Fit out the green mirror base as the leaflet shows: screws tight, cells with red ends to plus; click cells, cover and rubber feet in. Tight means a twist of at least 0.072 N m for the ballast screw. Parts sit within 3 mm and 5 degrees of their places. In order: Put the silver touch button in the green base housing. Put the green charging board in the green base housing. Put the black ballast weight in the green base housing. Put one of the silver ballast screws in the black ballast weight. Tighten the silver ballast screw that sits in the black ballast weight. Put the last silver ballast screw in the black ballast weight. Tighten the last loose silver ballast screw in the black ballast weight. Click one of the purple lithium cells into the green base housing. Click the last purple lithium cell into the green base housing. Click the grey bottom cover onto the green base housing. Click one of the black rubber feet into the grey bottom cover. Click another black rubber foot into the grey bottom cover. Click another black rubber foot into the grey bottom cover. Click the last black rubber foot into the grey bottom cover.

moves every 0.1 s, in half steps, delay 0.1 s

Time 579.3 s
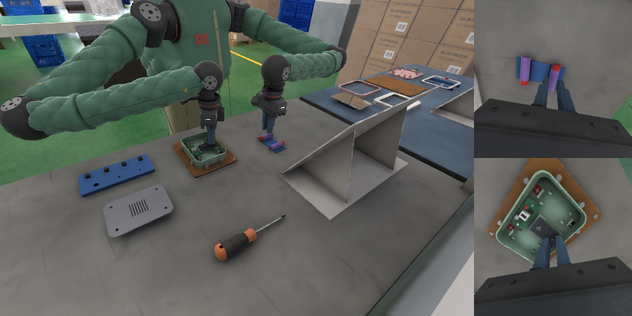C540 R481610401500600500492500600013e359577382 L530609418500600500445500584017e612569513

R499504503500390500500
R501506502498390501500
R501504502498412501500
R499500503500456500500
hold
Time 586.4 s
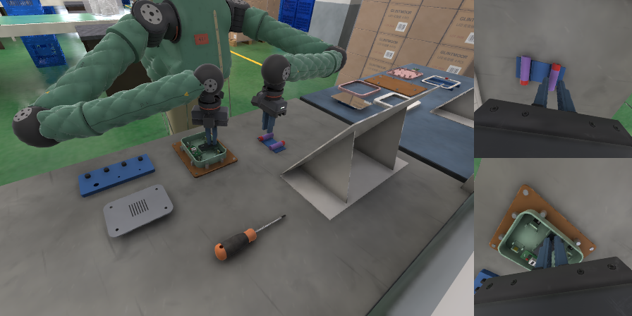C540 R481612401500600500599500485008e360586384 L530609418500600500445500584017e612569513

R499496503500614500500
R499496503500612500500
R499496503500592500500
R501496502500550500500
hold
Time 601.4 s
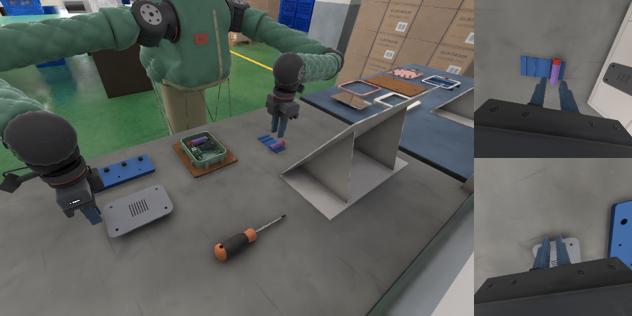C540 R422608321500600500445500584013e322542399 L538605405500600500551500414026e608572509

L500512504
L499502503
hold
hold
L501502502
L501510502
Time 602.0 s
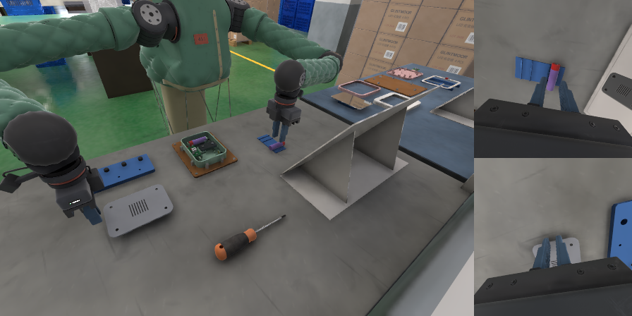C540 R422608321500600500445500584013e322542399 L539609405501600500555499416026e608574510

L499518503
L499520503500498500500
L499518503
L501516504e493508494
L501514504e496504495
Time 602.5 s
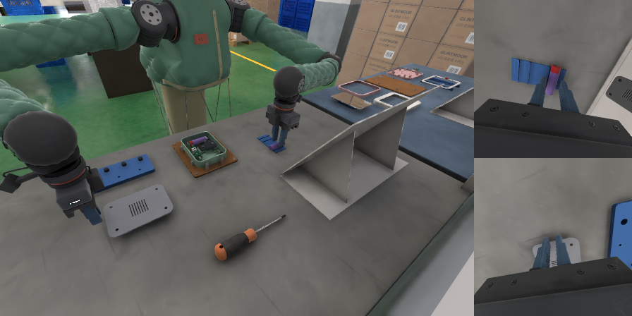C540 R422608321500600500445500584013e322542399 L539613405501600500555499417026e607576510

L501510502
hold
hold
hold
L499496503500500500474
hold
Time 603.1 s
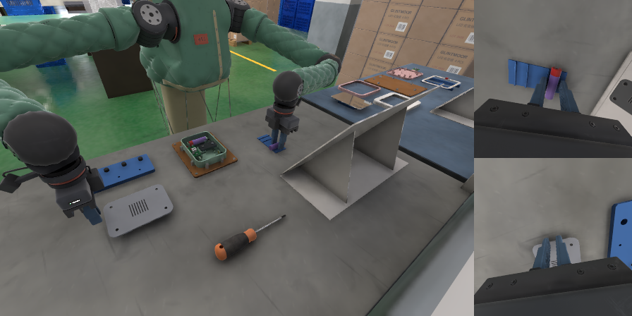C540 R422608321500600500445500584013e322543399 L539616405501600500555500417026e607577511

hold
hold
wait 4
L501488502
L501478502
L499460503
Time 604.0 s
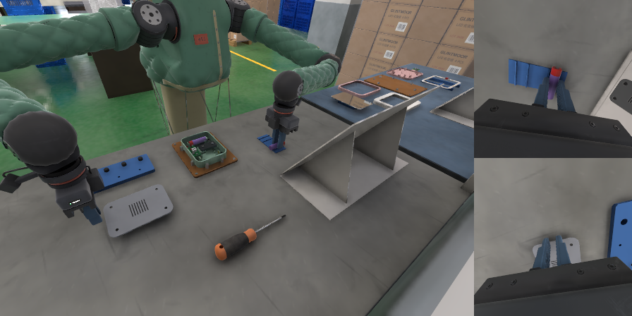C540 R422608321500600500445500584013e322543399 L539616405501600500555500417017e607577510

L497448503501502502500
L492434501500514500500
L481432497500530500500
L464454491500554500500e482466462
L452482487500574500500e476474458
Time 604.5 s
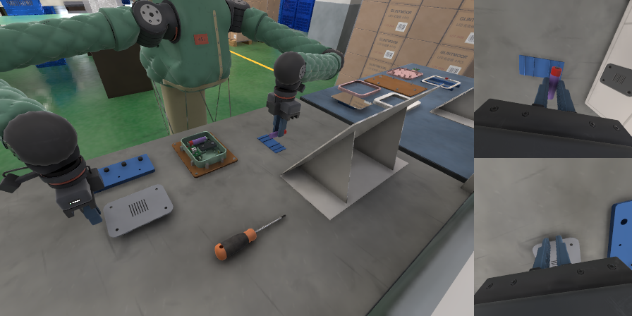C540 R422608321500600500445500584013e322543399 L537602405500600500546500411017e607570507

L445496486500582500500e472484457
L446498485500582500500e470488458
L444496484498586501500e467486455
L445496486498586501500e468488459
L443496486500586500500e466488458
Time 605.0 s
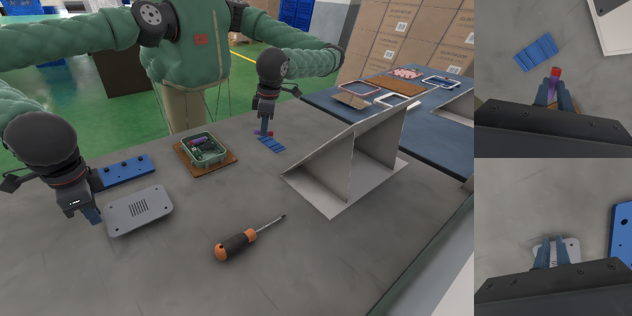C540 R422608321500600500445500584013e322543399 L523600400500600500473500404017e602564498

L445496486500584500500e463488457
L444496484500586500500e461488456
L446498483500584500500e462490459
L445496486500586500500e459488458
L445494486500586500500e457486457
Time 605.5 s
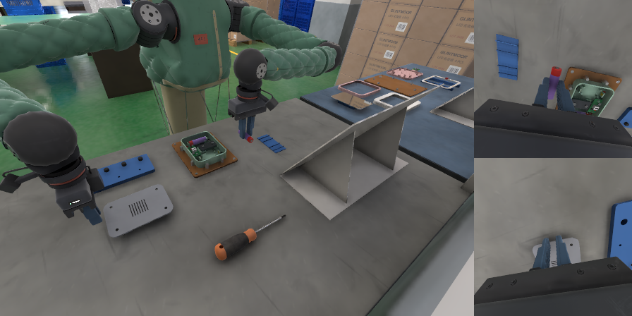C540 R422608321500600500445500584013e322543399 L508600395500600500412500452017e593559487

L445496486498584501500e458490461
L445498486498584501500e456490460
L445496486500586500500
L446496485500584500500
L446496485498584501500
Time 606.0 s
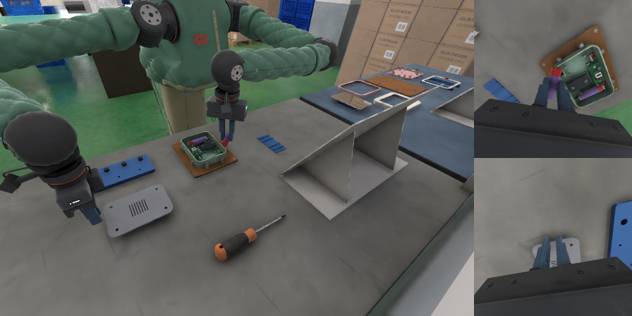C540 R422608321500600500445500584013e322543399 L493600391500600500405500530017e584555478

L447500487498580501500
L457516489499566498500
L469534493499548498500
L486536497498524501500e481518490
L496528501e490514496
